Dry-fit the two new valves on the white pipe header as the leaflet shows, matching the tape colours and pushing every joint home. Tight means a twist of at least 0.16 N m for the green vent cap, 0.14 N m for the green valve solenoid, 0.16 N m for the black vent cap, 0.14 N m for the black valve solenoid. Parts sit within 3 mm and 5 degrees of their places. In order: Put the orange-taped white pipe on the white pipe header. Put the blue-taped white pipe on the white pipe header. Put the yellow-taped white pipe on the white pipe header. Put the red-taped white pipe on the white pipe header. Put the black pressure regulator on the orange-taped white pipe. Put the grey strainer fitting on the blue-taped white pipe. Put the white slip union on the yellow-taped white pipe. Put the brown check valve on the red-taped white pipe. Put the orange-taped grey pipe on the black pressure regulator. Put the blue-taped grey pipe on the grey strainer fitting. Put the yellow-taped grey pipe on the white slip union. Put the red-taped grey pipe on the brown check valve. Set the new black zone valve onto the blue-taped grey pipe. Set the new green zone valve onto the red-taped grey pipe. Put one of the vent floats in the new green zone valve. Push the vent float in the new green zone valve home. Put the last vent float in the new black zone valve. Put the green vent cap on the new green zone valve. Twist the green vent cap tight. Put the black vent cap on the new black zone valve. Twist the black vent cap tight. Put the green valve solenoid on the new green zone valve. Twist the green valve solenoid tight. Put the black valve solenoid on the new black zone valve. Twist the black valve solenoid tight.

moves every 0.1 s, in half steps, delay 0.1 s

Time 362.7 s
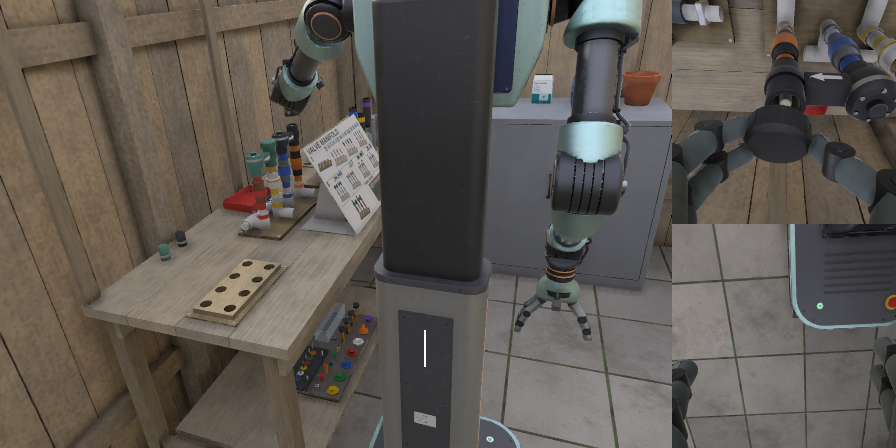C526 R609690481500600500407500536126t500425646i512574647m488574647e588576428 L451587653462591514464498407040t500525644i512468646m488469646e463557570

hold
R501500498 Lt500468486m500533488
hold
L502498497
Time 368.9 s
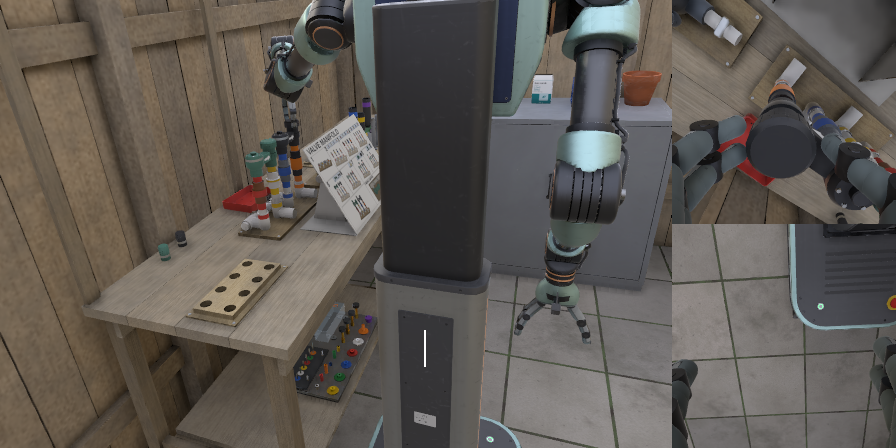C526 R609692481500600500407500536126t500425646i512574647m488574647e588579427 L450596653500600500533499406055t500537645i512464646m488465646e459550575

L502498497502394501500
L501496498500396500500
L503496500500394500500
L501498498500392500500
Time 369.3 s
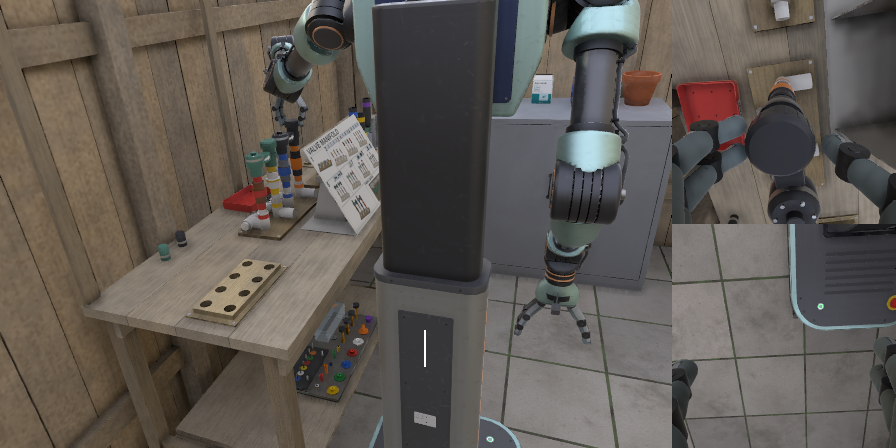C526 R609692481500600500407500536126t500425646i512574647m488574647e588579427 L450596653500600500589500454055t500537645i512464646m488465646e459550575

L501498498500396500500
L500496497500396500500
L502496497500396500500
L502496497500394500500
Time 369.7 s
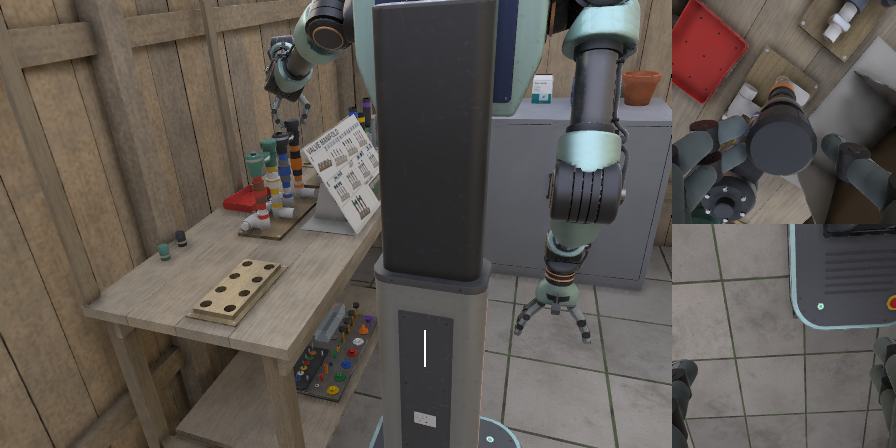C526 R609692481500600500407500536126t500425646i512574647m488574647e588579427 L450596653500600500596500529055t500537645i512464646m488465646e459550575

L501498498500394500500
L500498497500394500500
L500498497500394500500
L500496497499422502500
